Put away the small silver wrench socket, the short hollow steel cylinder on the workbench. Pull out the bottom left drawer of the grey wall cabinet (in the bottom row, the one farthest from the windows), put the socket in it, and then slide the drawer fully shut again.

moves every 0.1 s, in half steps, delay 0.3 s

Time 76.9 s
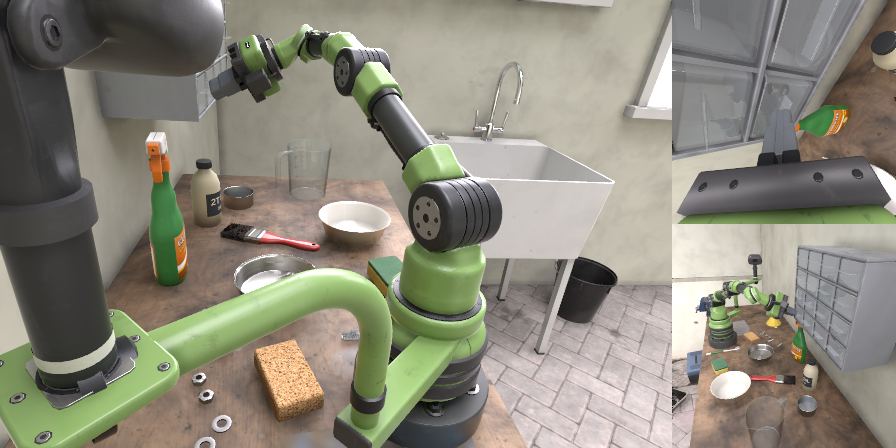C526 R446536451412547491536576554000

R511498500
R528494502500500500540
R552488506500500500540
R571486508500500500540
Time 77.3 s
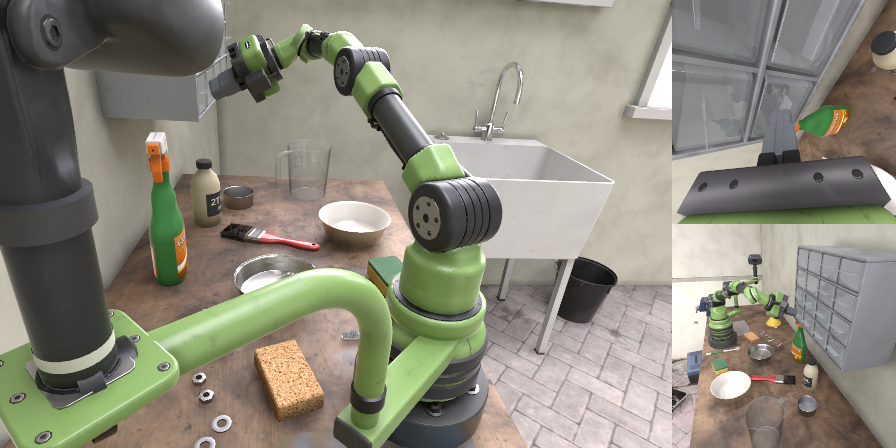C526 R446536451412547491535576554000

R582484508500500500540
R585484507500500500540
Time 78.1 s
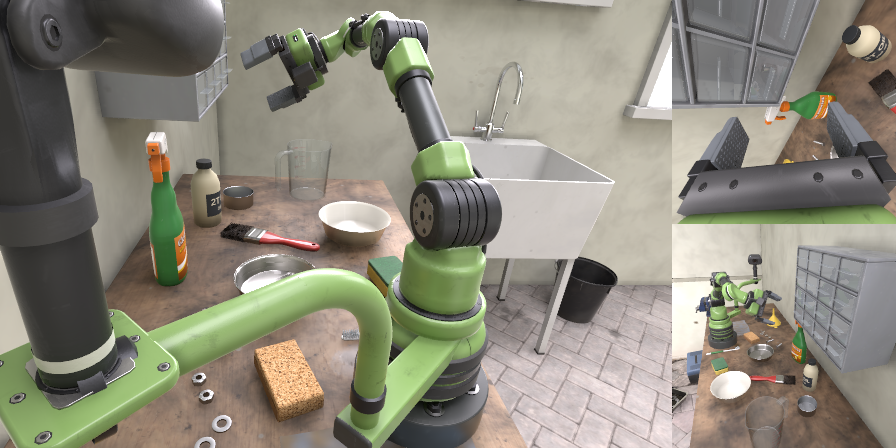C526 R467532453412547491535577554094

hold
hold
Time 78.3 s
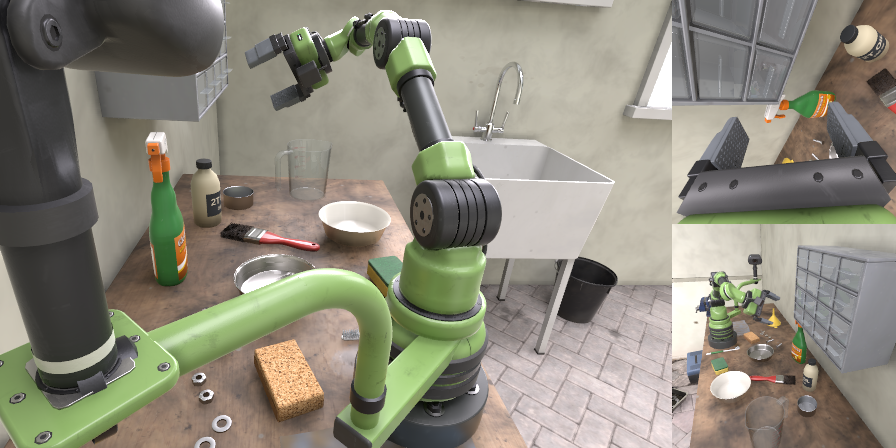C526 R468532453412547491535577554094

hold
hold
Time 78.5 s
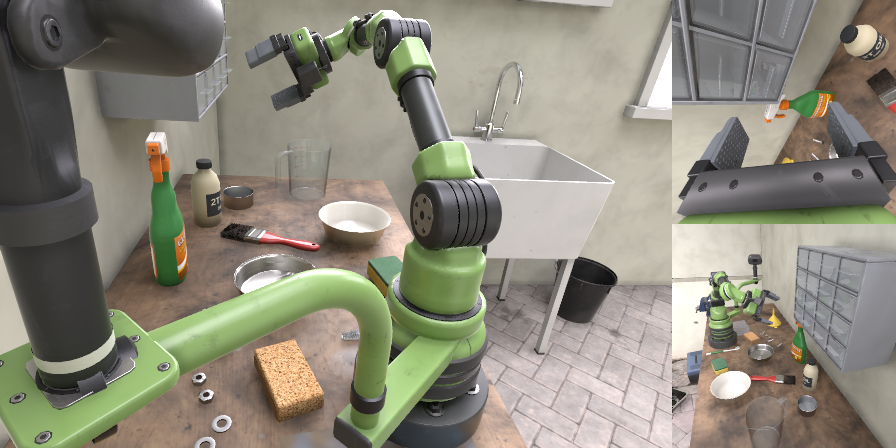C526 R468532453412547491535577554094

hold
hold
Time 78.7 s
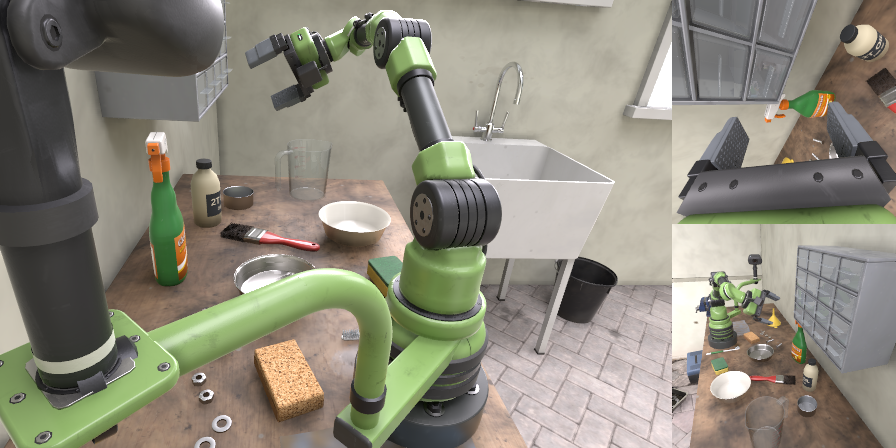C526 R468532453412547491535577554094

hold
hold
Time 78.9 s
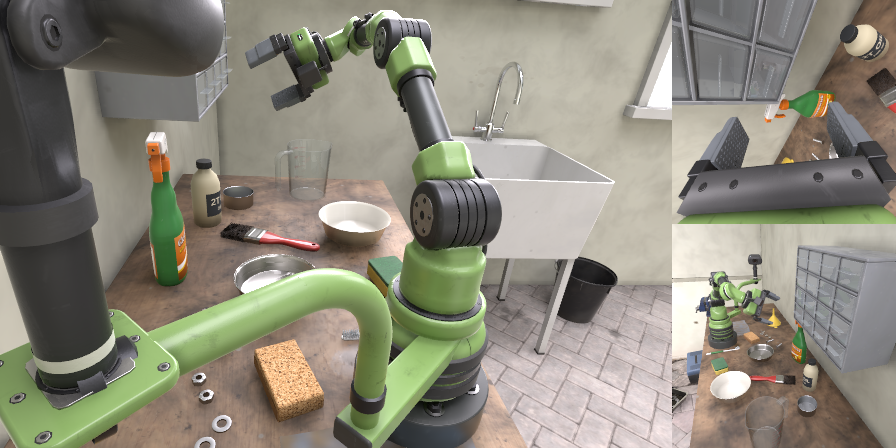C526 R468532453412547491535577554094

hold
hold
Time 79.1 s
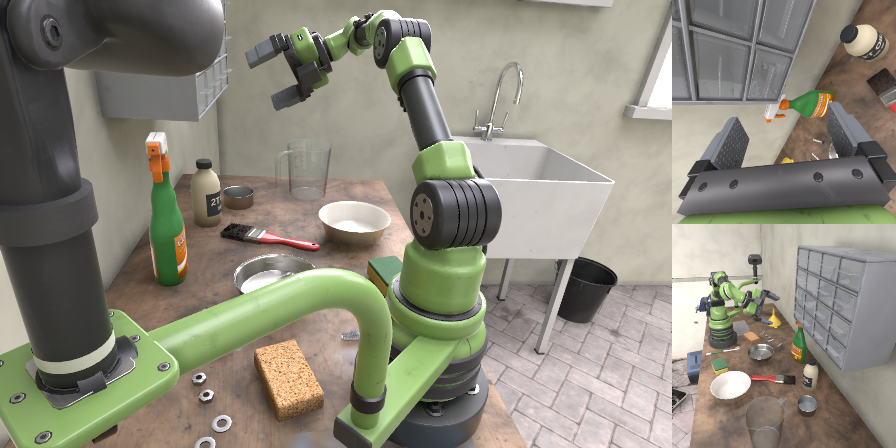C526 R468532453412547491535577554094

done
